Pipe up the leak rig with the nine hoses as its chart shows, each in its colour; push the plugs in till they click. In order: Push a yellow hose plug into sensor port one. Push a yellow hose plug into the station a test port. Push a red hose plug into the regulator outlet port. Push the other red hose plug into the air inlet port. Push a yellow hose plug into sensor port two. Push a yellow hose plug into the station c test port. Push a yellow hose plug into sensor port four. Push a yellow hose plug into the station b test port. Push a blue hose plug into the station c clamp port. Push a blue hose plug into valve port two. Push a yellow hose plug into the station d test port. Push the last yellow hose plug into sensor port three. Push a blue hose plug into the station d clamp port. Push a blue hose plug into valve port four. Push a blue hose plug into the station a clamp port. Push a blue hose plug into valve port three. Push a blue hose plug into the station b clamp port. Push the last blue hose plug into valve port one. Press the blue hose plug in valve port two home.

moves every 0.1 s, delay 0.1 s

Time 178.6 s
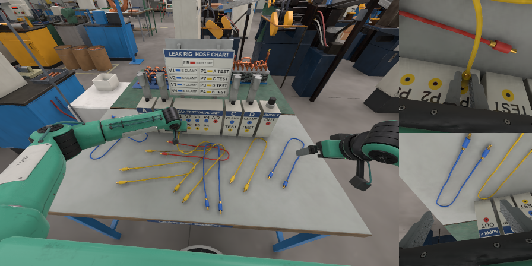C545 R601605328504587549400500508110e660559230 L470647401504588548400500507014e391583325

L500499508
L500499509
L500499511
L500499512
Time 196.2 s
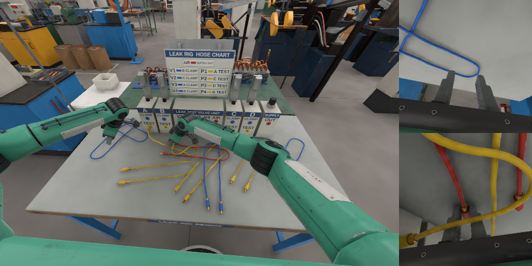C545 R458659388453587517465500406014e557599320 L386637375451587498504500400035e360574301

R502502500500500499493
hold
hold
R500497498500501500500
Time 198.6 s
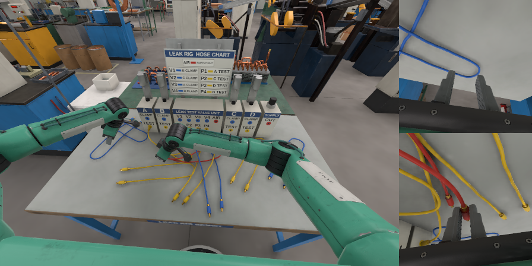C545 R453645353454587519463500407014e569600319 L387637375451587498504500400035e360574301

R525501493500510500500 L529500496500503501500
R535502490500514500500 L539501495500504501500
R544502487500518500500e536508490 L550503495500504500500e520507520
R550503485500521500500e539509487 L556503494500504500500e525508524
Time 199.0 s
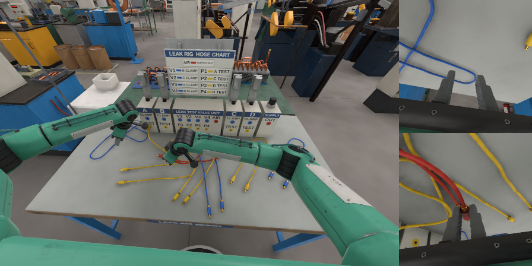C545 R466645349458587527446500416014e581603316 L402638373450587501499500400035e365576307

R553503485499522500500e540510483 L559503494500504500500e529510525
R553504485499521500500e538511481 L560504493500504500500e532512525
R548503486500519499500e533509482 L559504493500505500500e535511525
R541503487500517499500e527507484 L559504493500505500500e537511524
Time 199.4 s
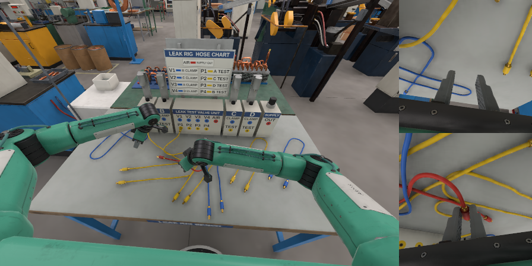C545 R487647343468587538424500436014e596607308 L426639371450586504493500400035e377580317

R530501491500513499500 L560504494500505500500e539504525
R520501494500508500500 L558504494500505500500e542498526
R510500497500504500500 L552505495500504500500e540500522
L544508495500503500500e534506515
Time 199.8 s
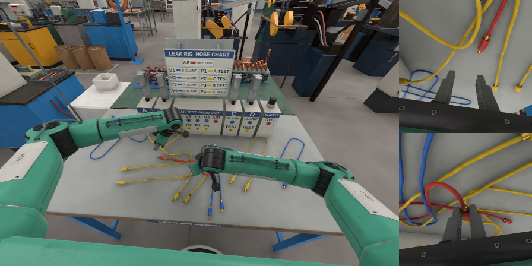C545 R496647341473587542416500447014e602608304 L449642369450586507486500401035e393581326

L530511496500503500500
L518512498
L506510499
L500507499
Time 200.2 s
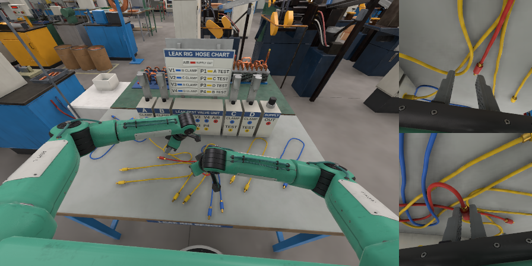C545 R496648341473587542415500447014e602608304 L458647368450586508484500401035e401584328

L498504499
L499501499
hold
hold
hold
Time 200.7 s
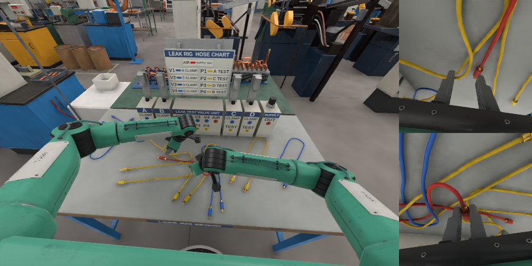C545 R496648341473587542415500447014e602608304 L458648368450586508484500401035e400585328

hold
hold
R499500499 L499499499
hold
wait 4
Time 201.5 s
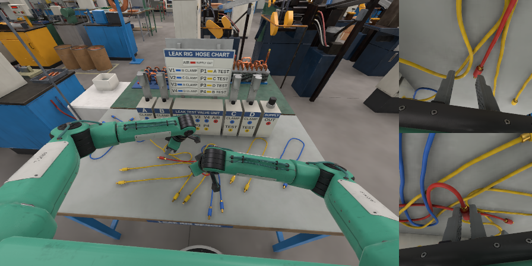C545 R495648341473587542415500447014e602609304 L457648368450586508484500401035e400585328

L497501494500502499493
L493504488499503498500
L489509483499504498500
L487512483500504498500
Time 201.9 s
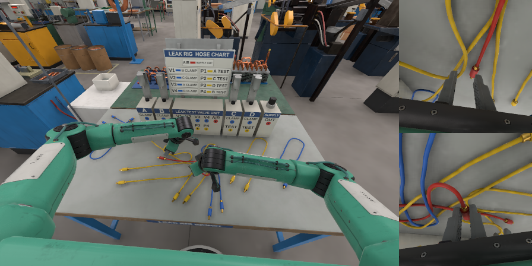C545 R495648341473587542415500447014e602609304 L454651363453588510479500402028e396586326

L486516488
L488518495
L493514499e498502498
L496508500499500500472
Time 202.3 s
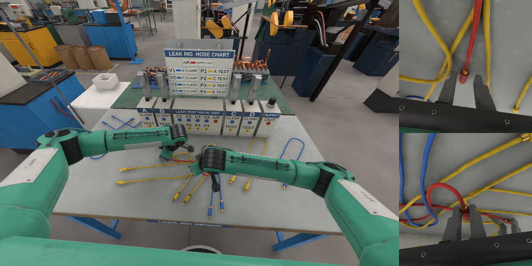C545 R495648341473587542415500447014e602609304 L450657362454588511478500403028e391588323

L499502502
L500499502500500500500
L501494501
L501488500
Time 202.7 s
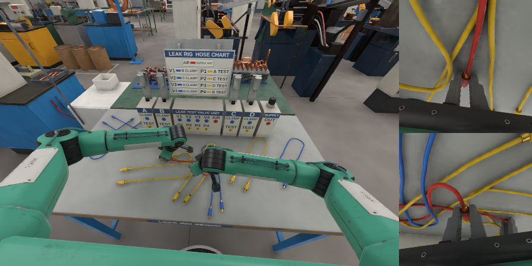C545 R495648341473587542415500447014e602609304 L450657363453588510478500403014e391588323

L500480499
L500475499
L500477500
L500483499
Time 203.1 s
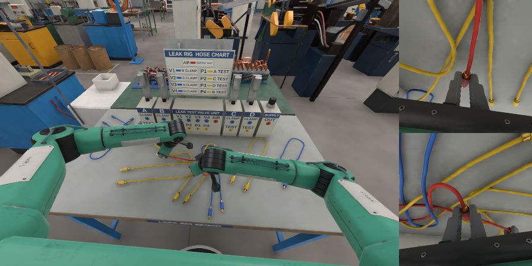C545 R495648341473587542415500447014e602609304 L450648363454588510478500403014e390585324

L500491499
hold
hold
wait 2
R506497502500501500500
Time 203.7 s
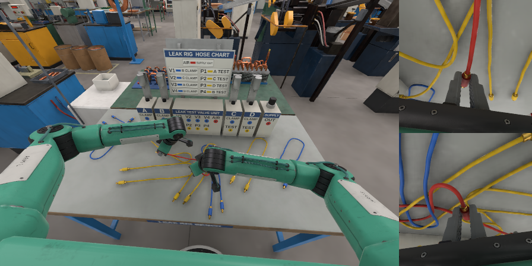C545 R495648341473587542415500447014e602609304 L450647363454588510478500403014e390584324

R514496505500503500500
R525494510501505500500 L501498499
R535492514501506500500 L502498499500501500500
R544489518500508500500 L506497502500504500500
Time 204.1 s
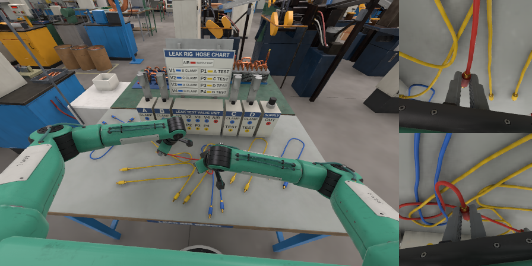C545 R505646345476587544412500452014e609607301 L450646363454588510477500403014e390584324

R550487521500510500500 L512495505500507500500
R553488523500510500500e534483485 L523492509501513500500e516493511
R554488523501510500500e532482485 L532489512501519500500e522490513
R554487523501510500500e529483484 L542486516501525501500e528489516
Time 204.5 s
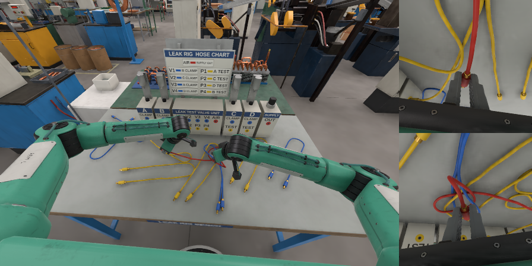C545 R526641354482587547407500464014e622600295 L458644366456588519460500408014e395581327

R553487522501511499500e526484484 L547485519500528501500e531488516
R553487522500511499500 L550484520501530500500e532486515
R552487522500510500500 L550484519501530500500
R552487523501510500500 L551484519501530500500
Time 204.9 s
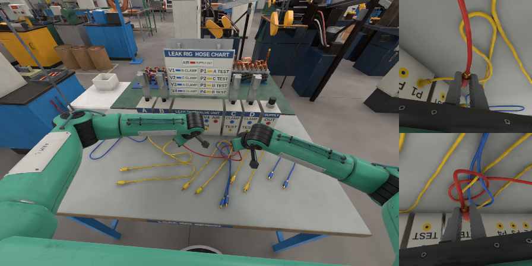C545 R548636364489587549402500479014e633593288 L479638375466587536426500432014e408575333

R552487522501510500500 L551484519501530500500
R553487522501510500500 L551484519501531499500e526487508
R552487522501510500500 L551484518501530499500e525486507
R551488522500510499500 L549485517501529499500e525489506
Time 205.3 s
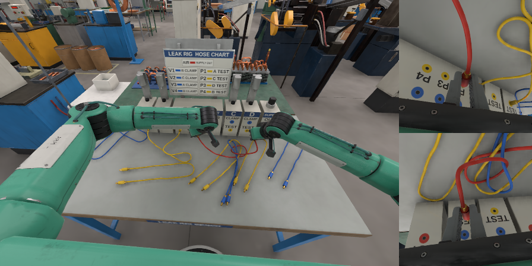C545 R570632373496586551400500493014e639588281 L500631383484587547405499470014e419570337

R549489522500510499500 L546488517501528499500e522494504
R541493521501508500500 L538493516501523499500e520497503
R532499518501507500500 L529498515501517499500
R521504515 L517504513500511499500
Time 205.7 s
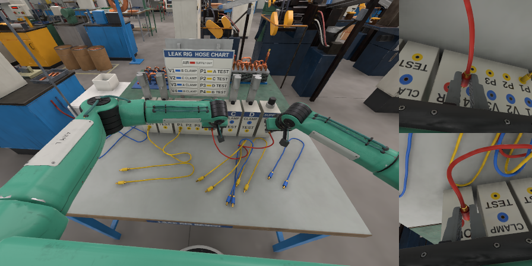C545 R588629382502586551400500505014e642585279 L517628390501586551400499503014e427568338

R512506514500502499500 L508507511
R504506511 L502507508500502500500
R500504507 L500504506
R499501503 L499501504
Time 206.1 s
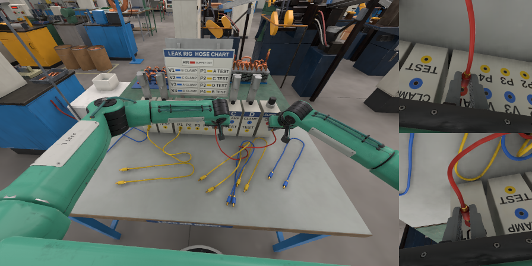C545 R591632387504586551400500507014e640586281 L520631394503586550400499508014e430570338

R499499501
L499499500
R499499500
hold
hold
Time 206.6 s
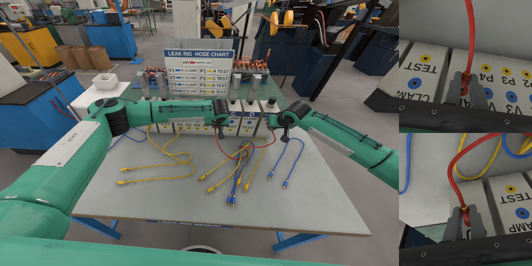C545 R591632388504586551400500507014e640586281 L520631395503586550400499508014e430570338

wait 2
R498498499 L498498499
hold
R498498499
hold
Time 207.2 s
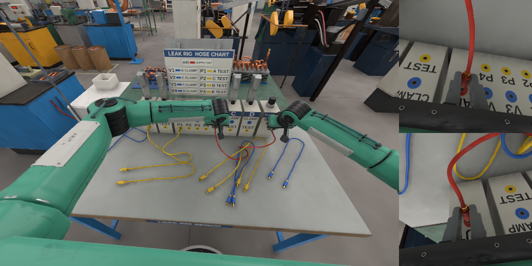C545 R591632388504586551400500507014e640586281 L519631395503586550400499508014e430570338

hold
R499500502 L500499501499500499500
R499501505 L500499504499499499500
R499500507500500501500 L500499507
R499499508 L500499509
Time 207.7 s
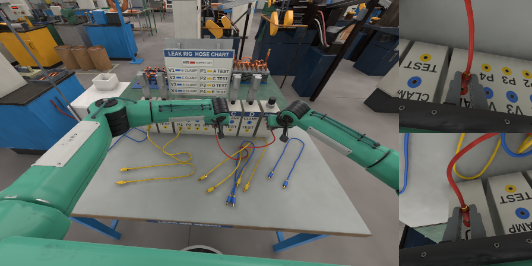C545 R591633389504586551400500507014e639587283 L520631396504587550400500507014e431570338

R499498510e494498509 L500499510
R499499511 L500499511
R500498512 L499499512
R500498512 L500499512
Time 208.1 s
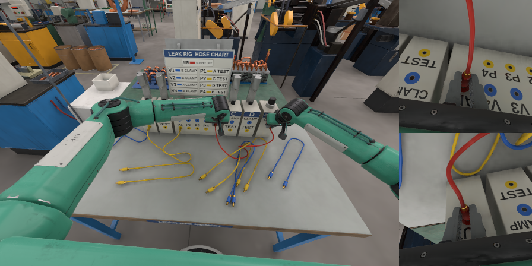C545 R591633394503587550400499507014e637586286 L520631401503587549400500507014e433571339

R501499511 L500499511
hold
R500499502 L499499501
R500499498 L499499497e496497500
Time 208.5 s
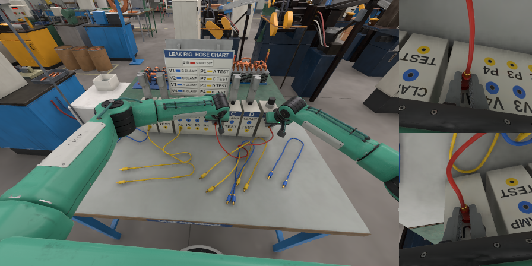C545 R591633396503587549400499507014e636587288 L520631403503587548400500507014e434571339

R500499497 L498499496
L498499496
hold
R499498498
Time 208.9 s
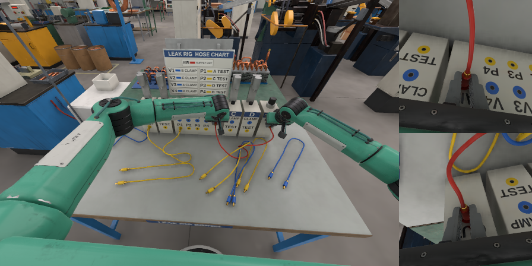C545 R591633394503586550400499507014e637586285 L520631401504586550400501507014e433570338

hold
R499498499 L498499498
R499498499500500500517 L499499499500500500517
hold
hold
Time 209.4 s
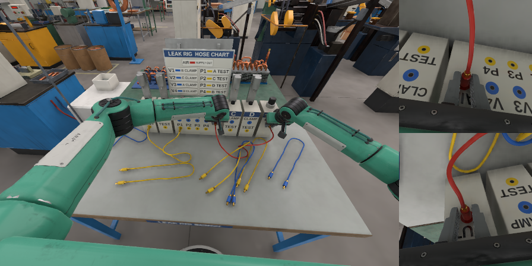C545 R591633394503586550400499507031e637586286 L520631401504586550400501507031e433570338

hold
R499498499 L498499499
R499493496 L498493495
R497487492500499500503 L496487491500500500504
R491483485500495500500 L490480486
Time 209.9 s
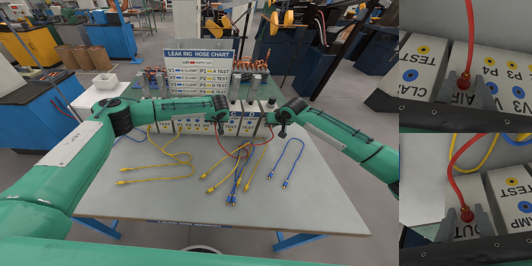C545 R591631393503586550400499507031e637586284 L520630400504587550400500507031e431569338

R483482479500488500500 L480478483
R471486475500479500500 L466478481e463488497
R459493472500470500500 L454482480e454487494
R449503471500462499500 L444489481e446493489
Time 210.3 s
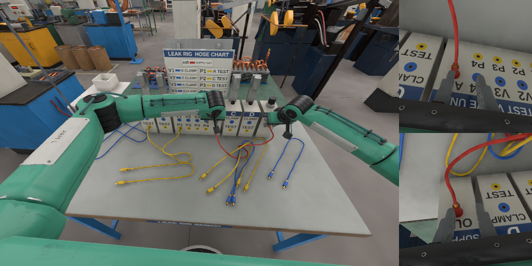C545 R582625385492586550401499485034e641584281 L510621393504586550400500507035e416564337

R444509470500457499500 L438493483e442496484
R442513469500455500500 L435496483e440498479
R442514468500454500500 L435496483e441496475
R443514468500454500500 L436496482e443497471
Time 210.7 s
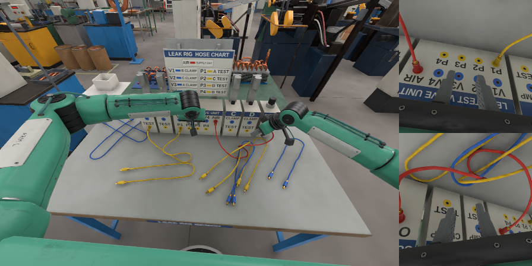C545 R560630373465586536428500431034e639586282 L485619387504586550400501507035e392562329

R444514468500454500500 L436496483e444495467
R445514467500455500500 L436496483
R445514466500454500500 L436497483
R447513467500454500500e465510531 L436495483
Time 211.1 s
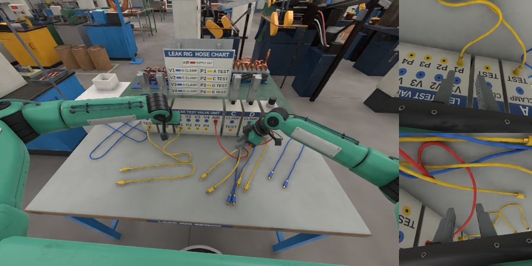C545 R537636360450586508485500401034e630591292 L459617380504586550400501507035e369560314

R449515467500455500500 L436496483
R453515468501459500500 L437495483
R458517471500464500500 L439495483e463494449
R467517476500472500500 L445495485
